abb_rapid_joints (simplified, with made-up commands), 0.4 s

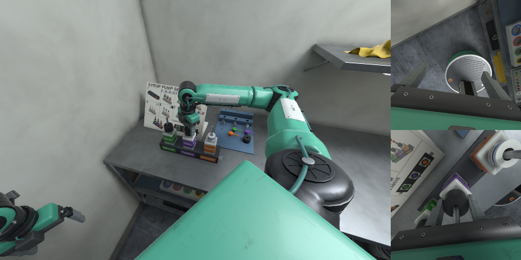R joints 74 65 -73 118 -95 95 145, 498 -327 170, 0 0 -100, -100 6 0, 47. L joints 53 53 -59 129 73 -103 68, 436 232 119, 0 0 -100, 0 -100 0, 110. Torso joints 675. Base. Head -40 44. Camera 117 -53 630, 55 -46 -70, -64 -77 0
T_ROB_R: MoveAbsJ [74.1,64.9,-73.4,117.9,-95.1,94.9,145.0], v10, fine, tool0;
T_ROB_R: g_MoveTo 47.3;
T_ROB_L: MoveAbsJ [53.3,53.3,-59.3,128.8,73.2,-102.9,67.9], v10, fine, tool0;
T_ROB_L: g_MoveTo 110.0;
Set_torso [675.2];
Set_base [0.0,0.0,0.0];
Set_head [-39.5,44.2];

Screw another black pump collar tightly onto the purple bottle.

T_ROB_R: MoveAbsJ [73.4,64.8,-72.9,118.1,-95.4,95.0,157.9], v10, fine, tool0;
T_ROB_R: g_MoveTo 61.2;
Set_base [0.0,0.1,0.0];
